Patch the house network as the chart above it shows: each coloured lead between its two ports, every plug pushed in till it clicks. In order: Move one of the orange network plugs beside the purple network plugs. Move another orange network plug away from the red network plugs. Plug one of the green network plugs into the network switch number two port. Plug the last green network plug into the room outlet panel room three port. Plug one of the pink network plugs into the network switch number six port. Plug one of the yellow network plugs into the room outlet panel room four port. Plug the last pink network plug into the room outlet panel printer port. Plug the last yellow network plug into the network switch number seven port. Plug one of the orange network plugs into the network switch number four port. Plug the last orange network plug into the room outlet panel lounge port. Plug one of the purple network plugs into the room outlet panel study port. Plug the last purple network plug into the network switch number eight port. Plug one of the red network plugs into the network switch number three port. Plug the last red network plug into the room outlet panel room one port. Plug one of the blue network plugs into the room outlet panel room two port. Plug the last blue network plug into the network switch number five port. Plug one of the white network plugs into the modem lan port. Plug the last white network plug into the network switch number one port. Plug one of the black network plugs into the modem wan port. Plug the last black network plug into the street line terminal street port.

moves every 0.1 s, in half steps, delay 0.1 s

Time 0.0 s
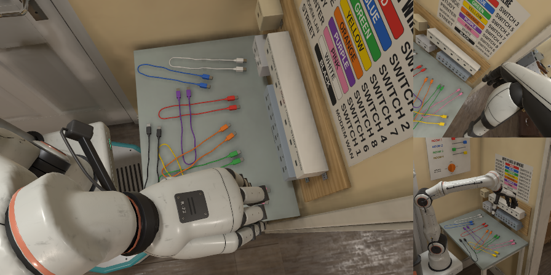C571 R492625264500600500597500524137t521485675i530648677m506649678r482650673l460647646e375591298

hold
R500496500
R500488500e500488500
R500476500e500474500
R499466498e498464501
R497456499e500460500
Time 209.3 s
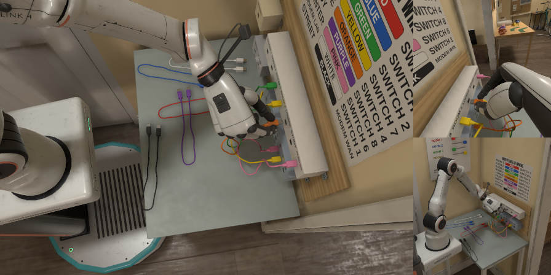C571 R535667318570571506506502400000t521552677i523580678m509564589r485560579l469560572e419554312

hold
hold
hold
hold
hold
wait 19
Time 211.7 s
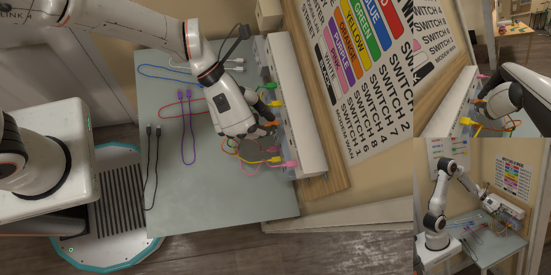C571 R535667318570571506506502400000t520551677i523580679m509564589r485560579l469560572e419554312

hold
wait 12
Rt501515495
hold
hold
hold
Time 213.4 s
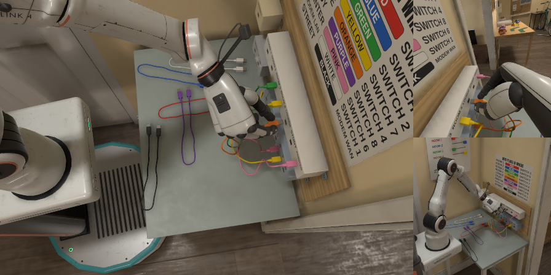C571 R535667318570571506506502400001t520550677i523581679m509564589r485560579l469560572e419554312

hold
hold
hold
hold
hold
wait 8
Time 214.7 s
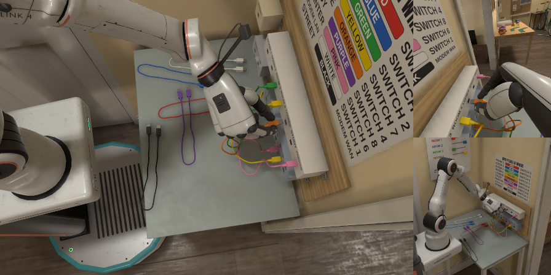C571 R535667318570571506506502400001t520550677i523581679m509564589r485560579l469560572e419554312

hold
hold
hold
hold
hold
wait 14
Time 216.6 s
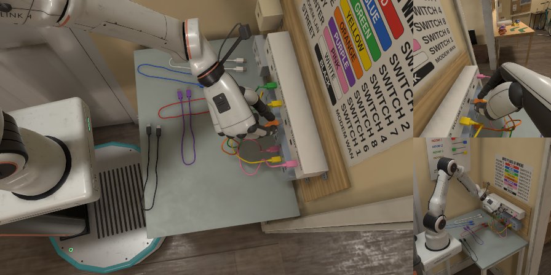C571 R535667318570571506506502400001t520550677i523581679m509564589r485560579l469560572e419554312

hold
hold
hold
hold
hold
hold
hold
hold
hold
hold
hold
hold
hold
Rt502515495
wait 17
R502498499499506503500
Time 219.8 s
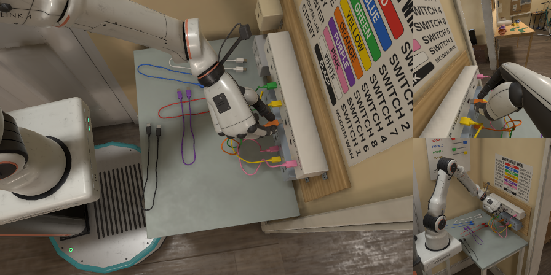C571 R535667318570571506506502400001t521550677i523581679m509564589r485560579l469560572e419554312

R503498501496512505500
R504498503496514505500
R502498504496512505500
R501498502
hold
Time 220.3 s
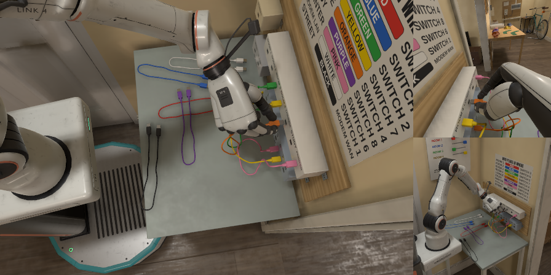C571 R535667319568574497497499400001t521550677i523581679m509564589r485560579l469560572e422556314

hold
hold
R499498498498502501500
R502496499
R505498502
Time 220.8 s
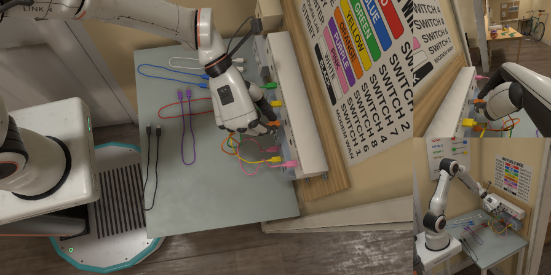C571 R536667319567574495496498400001t521550677i523581679m509564589r485560579l469560572e423557315

R506498499
R508498498
R506498499
hold
R502498499500500500500
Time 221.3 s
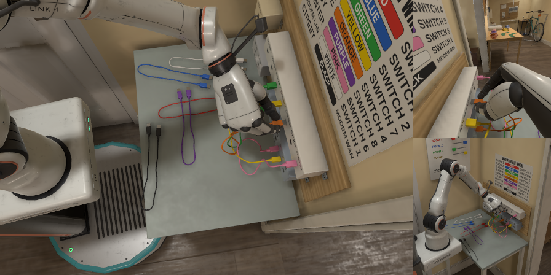C571 R538667319567574495495498400001t520550677i523581679m509564589r485560579l469560572e424557316

hold
hold
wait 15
R503498501t503518494i503484494m500500501
R507498501t504527491i505475490r500500501l501499501
R509498500t504531488i505470487r500501500
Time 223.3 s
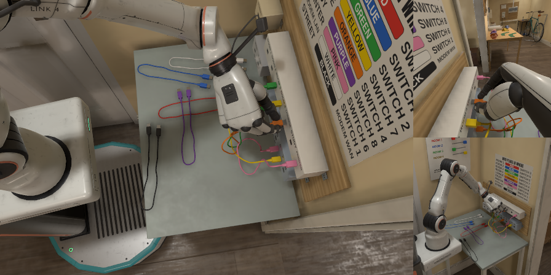C571 R538667319566575495495498400001t520550677i523581679m509564589r485560579l469560572e424558316

R512498501i505470487
R513498502m500500499
R510502501t507524491l500500499
R508508502
R511510503
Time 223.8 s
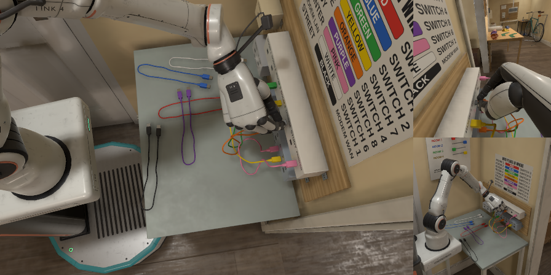C571 R540666320567574495495497400000t515559674i523575677m509564589r486561580l469559573e426558316

R513510502
hold
hold
hold
R507510501503502496500t508519493i504476490
R502510499505506493500t508516494i504479491
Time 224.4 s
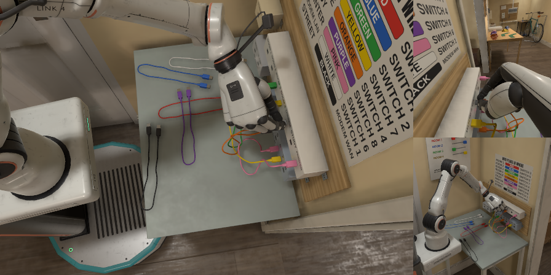C571 R540666320567574494494497400000t516561673i523576677m509564589r486561580l468559572e426559317

R498510496507508492500t508514495i504481492
R495508496505506493500t507512496i503482493
R495508496503504496500t506511496i502484493
Rt506510497
R503508496i502485494
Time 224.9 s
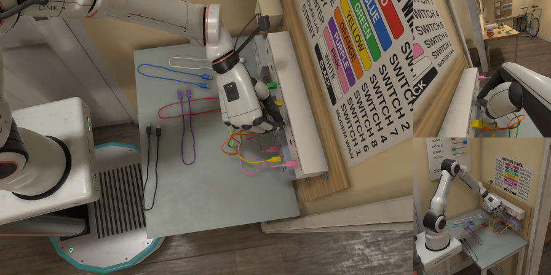C571 R540666319571570493489501401000t517561674i524576677m509564589r486561580l468559572e426559317

R506508499t506510497i503486494
R509508500
R513508500
R515508499t505508497
R513508500
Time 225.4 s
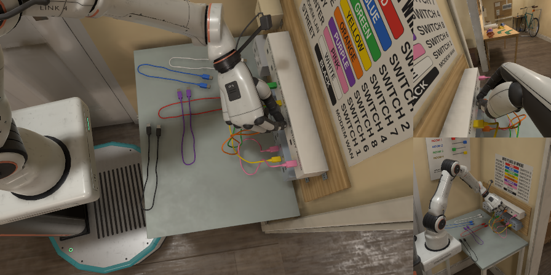C571 R541666320570571493489501401000t518562673i525575677m509564589r486561580l468559572e426559317

Ri501487495
R508512498
hold
R508512498
R506510499t505507498
R502502499i502488496
R497496499t505506499
R495494498t504502500i500493497m500500503r500499502l501499502
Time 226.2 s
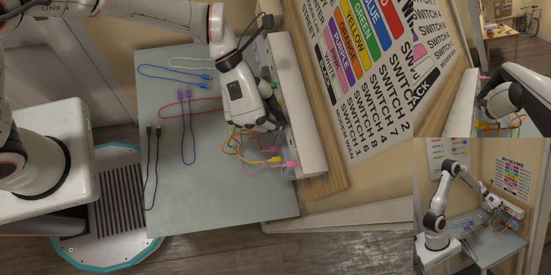C571 R541665320570571493489501401000t518561673i524575677m509564589r486561580l468559572e427559317

R497496499t504495502i499503500m500498510r501495505l502497508
Rt504490502i498510501m500500510r500497512l501499508
Rt503490503m499499512r500498510l501498509
Rt503489502r500500507
R497498499t503490503m500499505r500500503l501499504
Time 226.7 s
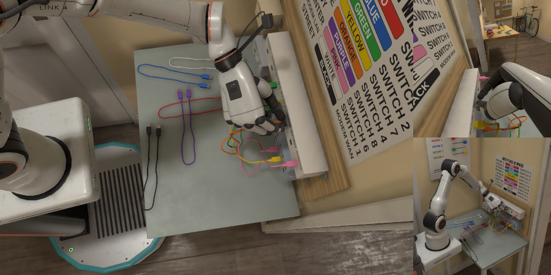C571 R541665320570571493489501401000t519555675i523582678m509563600r486557590l469557581e426559317

R484500500t504490502m500500502r500500502
R470502498t504491502
R463506495t502497501
R467510493t499502500
R482508496t499504499
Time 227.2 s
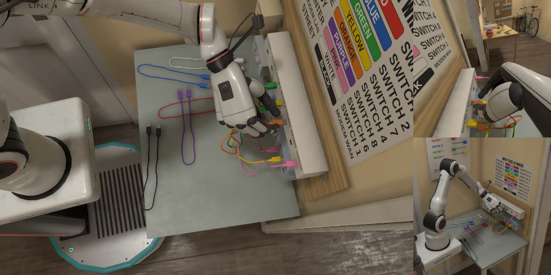C571 R536666320570571493489501401008t523544677i523584678m509562605r486557594l470556585e423557316

Rt499504499
hold
hold
hold
hold
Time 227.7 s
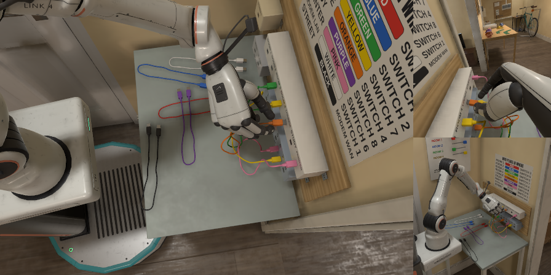C571 R534667319570571493489501401004t522548677i523584678m509562605r486557594l470556585e422557316

hold
hold
hold
hold
hold
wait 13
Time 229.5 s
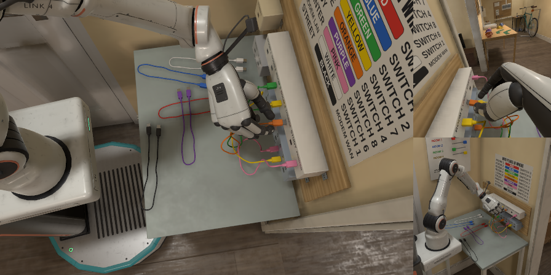C571 R534667319570571493489501401004t522548677i523584678m509562605r486557594l470556585e422557316

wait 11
R497504499
R496508500
R496512500
R496510500
R497506499
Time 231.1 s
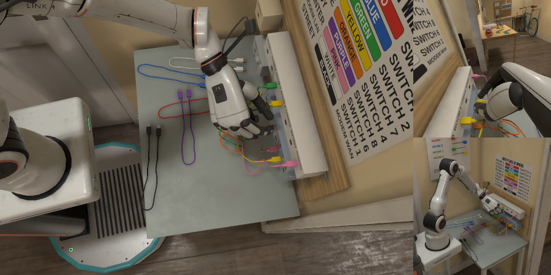C571 R533669320570571493489501401004t522548677i523584678m509562605r486557594l470556585e423557317

hold
hold
Rt500502500i500499500
Rt500505500i500496500
hold
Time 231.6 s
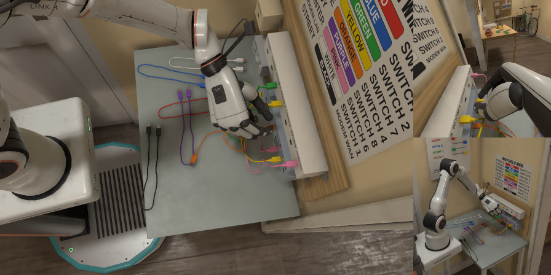C571 R533670320570571493489501401003t522549677i523584678m509562605r486557594l470556585e424558317

Rt499505500i500496500
Rt499504500i500496500
Rt499504500i500496500
Rt500505500i500496500
Ri500496500
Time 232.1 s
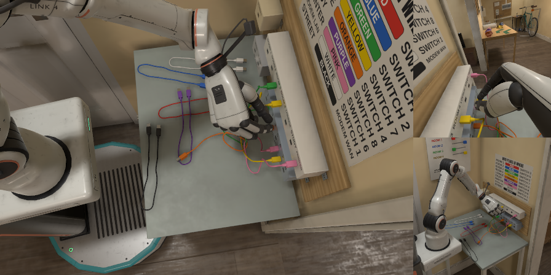C571 R533670320570571493489501401000t521556677i523578678m509562605r486557594l470556585e424558317

Rt501505498i501495498m500500499r500500499l500500499
Rt501513495i502486495m500500496r500500496l500500497
Rt501507498i501493498m500500495l501501496
Rt500504499i500496499m500500495r500500496l501501496
Ri501497499m500500495r500500496l501501496
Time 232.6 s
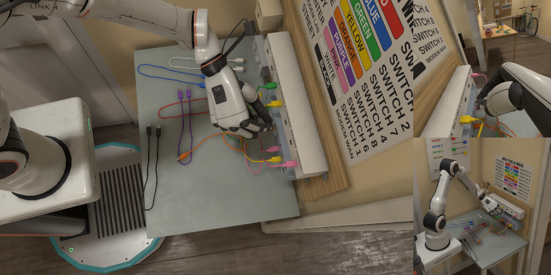C571 R533670320570571493489501401000t521559676i523575678m509562602r486557591l470556582e424558317

Rm500500496r500501496l500500497
R503492496t501504499l500500498
R509488495
R514490497i500497499
R515496499r499501500
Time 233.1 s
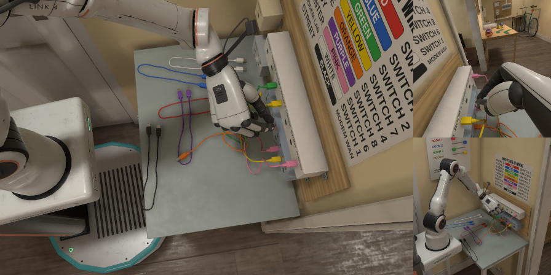C571 R534669319570571493489501401000t521558677i524576678m509562597r486558586l470557578e424558317

R513498502t500503498
R510500501
hold
hold
hold
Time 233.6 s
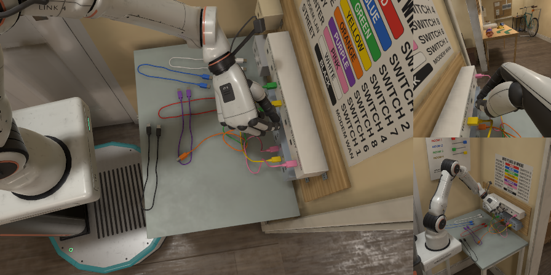C571 R538668320570571493489501401000t521558676i523576678m509562596r486558586l470557578e426559317

hold
hold
R490494499t500502500i500499500m500500501r500500501l500500501
R478488498t500495500i500505500m500500503r500500503l500500502
R457484496t500489500i499511500r500499507l501499506
R438486499501494502500t500487500i499513500m500500503r500499507l501499506
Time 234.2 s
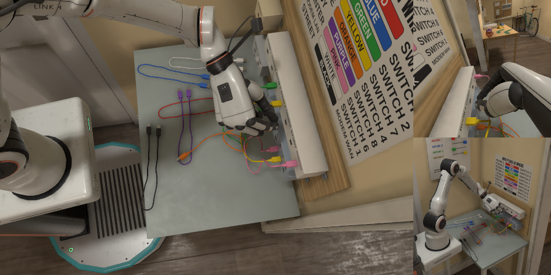C571 R535667320570571493489501401000t521557676i523576678m509562598r486558587l469557579e424558317

R426504511501478506500m500500503r500499504l501499504
R423526526500462509500t500496500m500500503r500500502
R431550544500448513500i499501500m500500503
R440562562502438517500m500500503
R454560579508434519500
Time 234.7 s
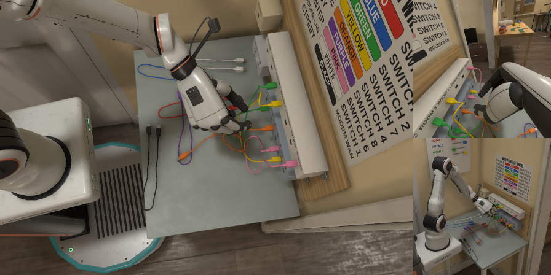C571 R517672327565575512516501401010t521545676i522589678m509562603r486557594l470555585e410551311

R467552595514434517500t500501500m500500502
R478538605519438519500
R484528609522442520500
R487514594522448520500
R486508576519456519500
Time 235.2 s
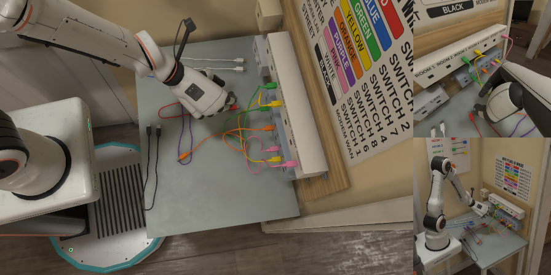C571 R507686356534579551566519427009t521545676i522589678m509562605r486557594l470555585e409550310

R486506562517462518500
R488504541510470518500
R492498518507482512500
R498494505504492507500
R501494502
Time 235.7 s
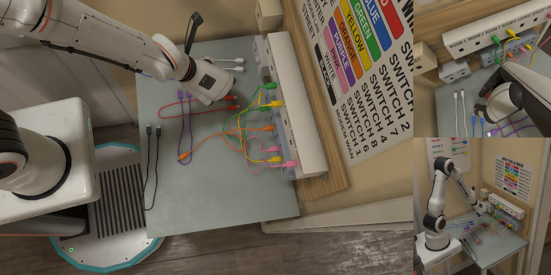C571 R502688371504575566581537453009t521545676i522589678m509562605r486557594l470555585e413551309

hold
R502496499500500500500
hold
hold
hold
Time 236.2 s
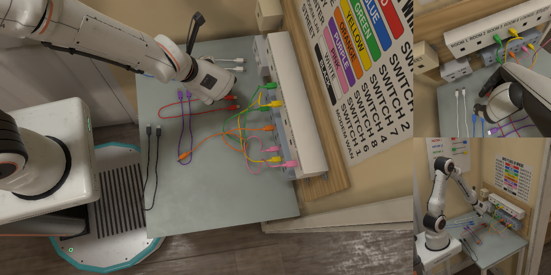C571 R502688372502574567581538455009t521545676i522589678m509562605r486557594l470555585e413551309

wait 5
R470500521512500514500
R444500544524500528500
R442496545525498530500
R454494532521494525500
R460500510513488527500
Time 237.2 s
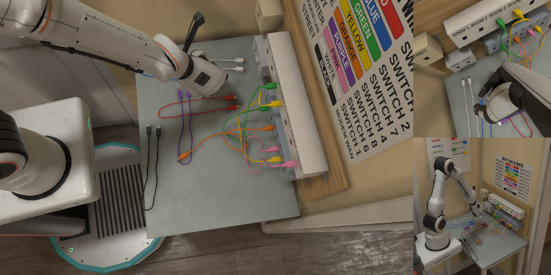C571 R493688380492565576574555461009t521546676i522589678m509562605r486557594l470555585e413551309

R465508490505484529500
R481520456493482524500
R496528429482480517500
R504532418474480514500
R503536417468482517500
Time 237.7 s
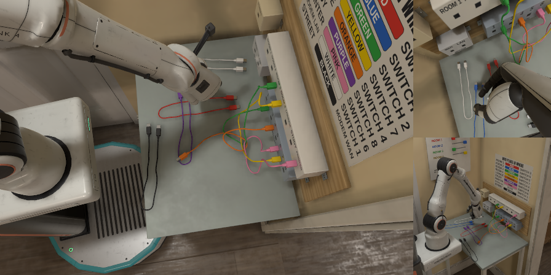C571 R485691373469561573565570469009t521546676i522589678m509562605r486557594l470555585e418553307

R497534424465484519500
R492530434460484519500
R488526445455484522500
R484522458447486524500
R485518465442486523500
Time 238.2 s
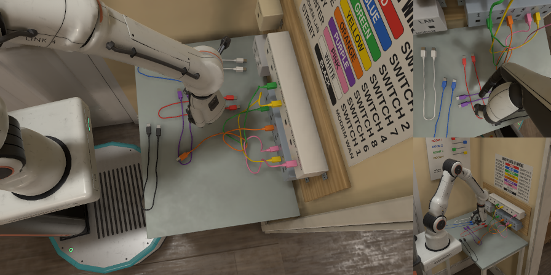C571 R482700353447573544557569455009t521546676i522589678m509562605r486557594l470555585e427557309

R491518457433486518500
R495518444424486516500
R500520429421484513500
R505526417421482513500
R504534416424482512500
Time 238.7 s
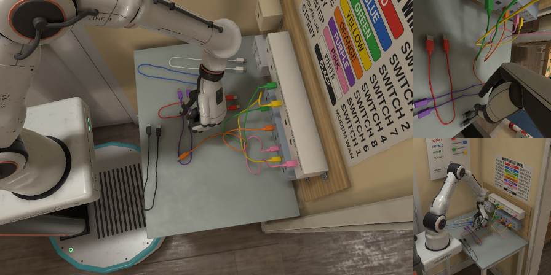C571 R480705336433573491553540425009t521546676i522589678m509562605r486557594l470555585e439571325

R501544422432484509500
R493552440453488505500
R483556457472490504500
R484540475
R489524488
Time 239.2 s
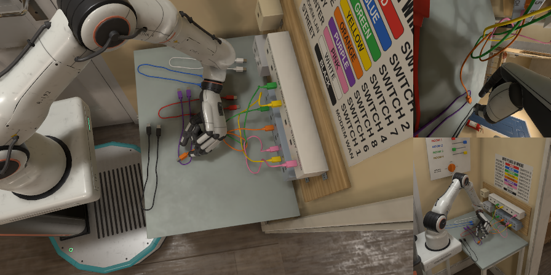C571 R479716316431554451560504420009t521546676i522589678m509562605r486557594l470555585e450594337

R494510494
hold
hold
hold
R493500495
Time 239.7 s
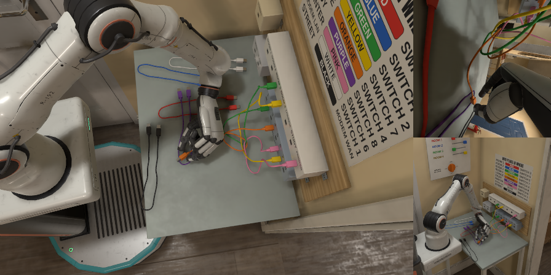C571 R478720315432553450561503421009t521546676i522589678m509562605r486557594l470555585e451596338

R488500491
R491508491
R495516496
R498518496
R499512498
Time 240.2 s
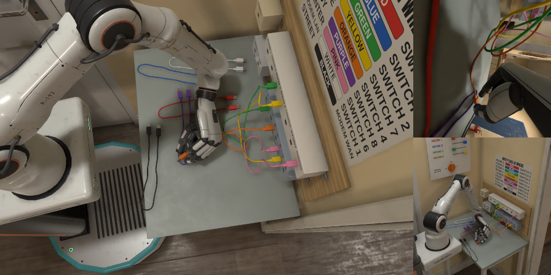C571 R476722314432553450561503421009t521546676i522589678m509562605r486557594l470555585e451596338

R499508498
R499506498
Rt500500501
Ri500499500
hold
Ri500498500
Rt500504500i500497500
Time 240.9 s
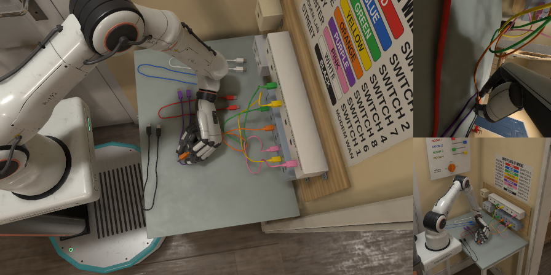C571 R476724314432553450561503421009t521545677i522589678m509562605r486557594l470555585e452598339

Rt500506500i501494500
Rt500506500i501494500
Rt500506500i501492500
Rt500505500i501491499
Rt500505500i501495499
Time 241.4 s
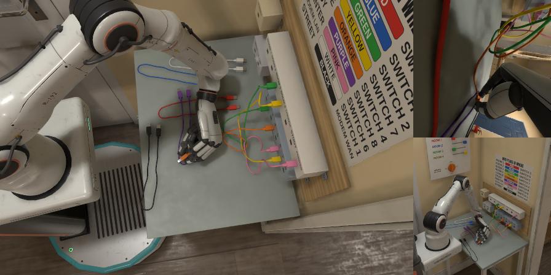C571 R476724314432553450561503421000t521553677i522586680m509562605r486557594l470555585e452598339

Rt500503499i501491498
Rt501507498i502487497m500500498r500500498l500500498
Rt501510496i503483495m500499495r500500496l501500496
Rt501510497r500500496
Rm500500495r500500496l501501496
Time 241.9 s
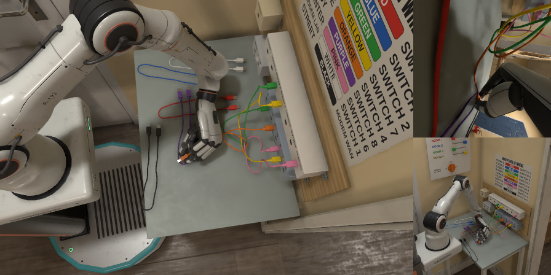C571 R476724313432553449561503421000t521555677i522584680m509562602r486557591l470555582e452598339

R496502500502502499500m500500495r500500496l501501496
R496504500r500500496
Rm500500496r500501496l500501497
Rm500500496r500501496l500501497
hold
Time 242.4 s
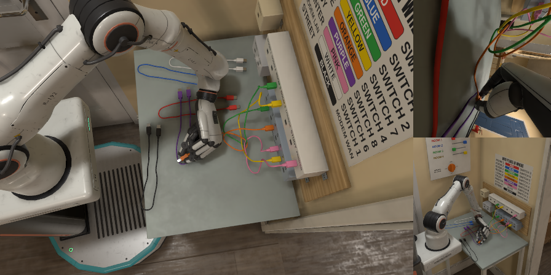C571 R476724314432553450560502420000t521555677i522584680m509562595r486558585l470557576e452598339

Rm500500496r500501496l500501497
Rt501511497i503483495m500501496
R497498499t501513496i503481494r499501497l500501498
R497490499m500501497r499502498l500501499
R497472499m500501498
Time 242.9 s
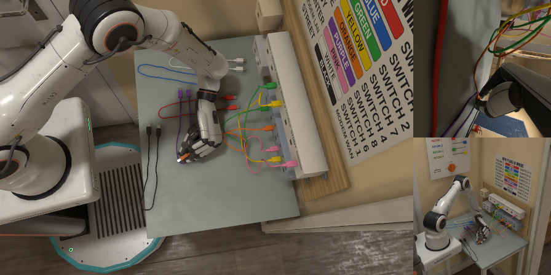C571 R476724314432553450560502420000t521554677i522583680m509563590r486559580l469559573e451598339

R500456500503498501500r500502499
R504446503506488499500
R507446505509478500500
R507456505514470501500
R507470505518466504500
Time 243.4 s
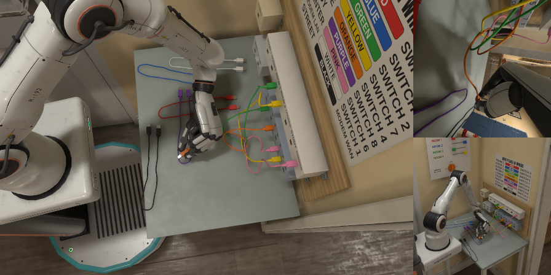C571 R478712315438556446569507428000t521554677i522583679m509564589r486561579l469559572e446587337

R506478503519462506500
R508480502517462507500
R508480502516462509500
R506482503517462511500
R505484502516462512500
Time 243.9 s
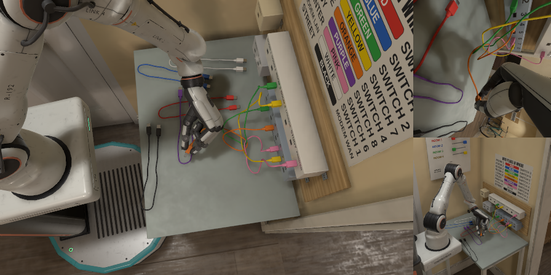C571 R481707315455562436589523459000t521554677i522583679m509564589r486561580l469559572e435572332

R505484502514462513500
R507486501513460516500
R506488499512460518500
R506488499509458520500
R506490499506458519500
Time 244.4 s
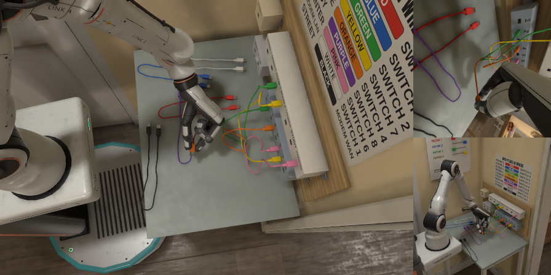C571 R484704316471564429592540498000t521554677i522583679m509564589r486561580l469559572e427562324

R504492500504458520500
R504492498503458521500
R505492497500458521500
R505494497498456522500
R506492499495456523500
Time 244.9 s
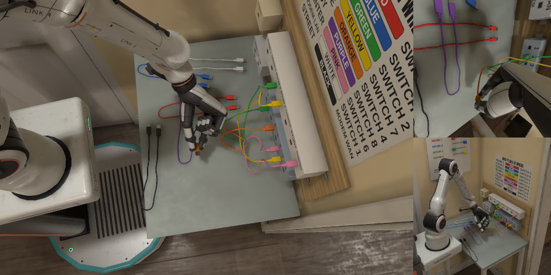C571 R487702315490560420575557533000t521554677i522583679m509564589r486561580l469559572e423558319

R508490498492456523500
R513488500490458519500
R516484500487458518500
R519478501483456518500
R523474501480456518500
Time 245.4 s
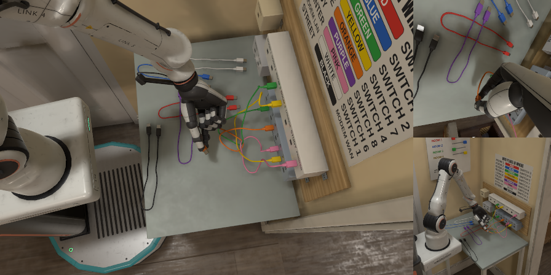C571 R492698315514551415543574551000t521554677i522583679m509564589r486561580l469559572e421556317

R529470503479456516500
R530466502476456515500
R533462502474456512500
R537460505471454509500
R541454505469452506500
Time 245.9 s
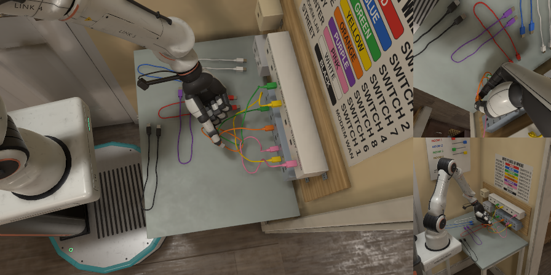C571 R503687317548533419508591542000t521554677i522583679m509564589r486561580l469559572e420556318

R545452503467452502500
R547450502467452498500
R547452502468452495500
R553454501471452493500
R562462501473456492500
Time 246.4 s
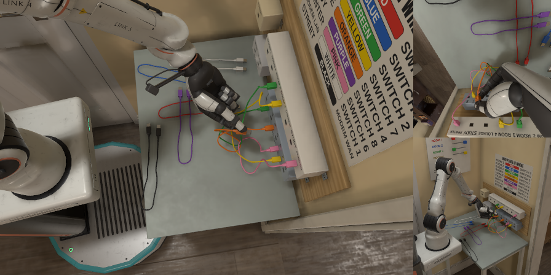C571 R517674319578513439496599516000t521554677i522583679m509564589r486561579l469559572e417555317

R565478503480468493500
R562494505490482494500
R546500505
R527502504499498498500
R510502501
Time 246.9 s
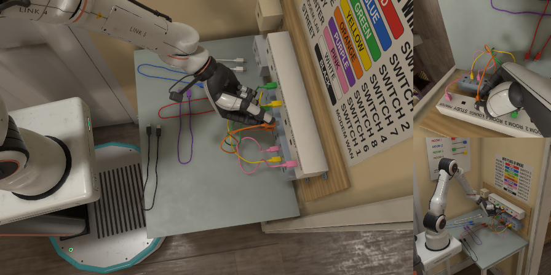C571 R533670321589502455499600503000t521554677i522583679m509564589r486561580l469559572e421556317

hold
R498498496
hold
hold
hold
hold
